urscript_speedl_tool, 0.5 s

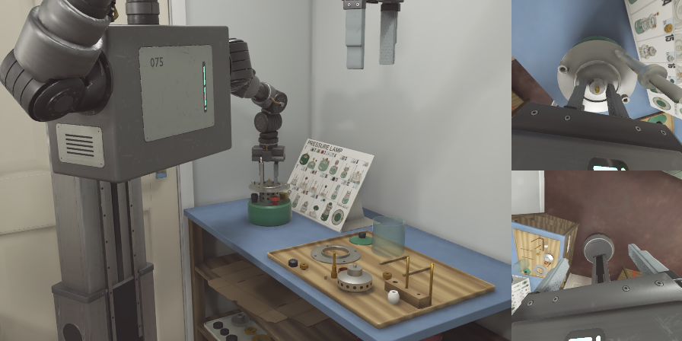R 158 32 785, 0 100 0, -53 0 -85, 110. L 38 494 1921, 0 100 0, 98 0 -18, 36. Base. Camera 639, 0 23 97, 100 2 0

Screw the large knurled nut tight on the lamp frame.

speedl(in_tool([0.000, 0.000, 0.000, 0.00, 0.00, 0.00]), a=5) # right
rq_move(0) # right
speedl(in_tool([0.000, -0.001, -0.001, 0.00, -0.01, -1.12]), a=5) # left
rq_move(181) # left
set_base([0.000, 0.000, 0.000])
